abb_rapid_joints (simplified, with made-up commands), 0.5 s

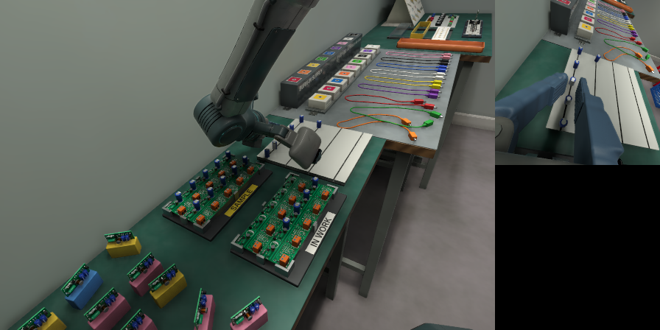R joints -19 78 68 -62 70 -36, 669 6 58, 10 -84 -53, -99 -13 1, 18. Torso joints 316. Base. Camera 285 518 424, 57 -57 -59, -75 -65 -9
MoveAbsJ [-19.3,77.9,68.4,-61.8,69.9,-35.8], v10, fine, tool0;
g_MoveTo 18.0;
Set_torso [315.7];
Set_base [0.0,0.0,0.0];

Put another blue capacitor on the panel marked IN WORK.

MoveAbsJ [-19.3,79.3,67.2,-62.2,70.6,-36.2], v20, fine, tool0;
Set_base [0.0,0.2,0.0];
